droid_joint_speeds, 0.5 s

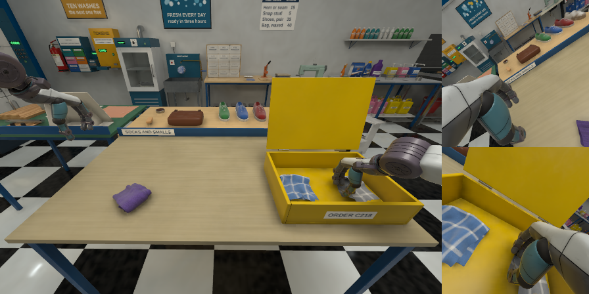R joints 135 78 -115 109 59 -51 52, 722 -478 46, 0 0 -100, 99 -14 0, 38, tips 21 29 153, 33 87 154, 9 87 155. L joints 148 71 -108 91 -95 62 -158, 799 519 253, 0 1 -100, -100 0 0, 60, tips 21 -18 153, 34 -98 155, 9 -98 155. Torso joints 367. Base. Head 0 32. Camera 246 0 519, 85 0 -52, 0 -100 0

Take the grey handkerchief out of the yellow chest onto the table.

[-0.08, -0.03, 0.00, -0.01, -0.12, 0.02, 0.17, 0.72, 0.001, 0.007, 0.001, 0.000, -0.006, 0.000, 0.000, -0.009, -0.001, 0.00, -0.01, 0.00, -0.01, 0.00, 0.00, 0.00, 0.50, 0.000, 0.000, 0.000, 0.000, 0.000, 0.000, 0.000, 0.000, 0.000, 0.000, 0.000, 0.000, 0.000, 0.00, 0.00]
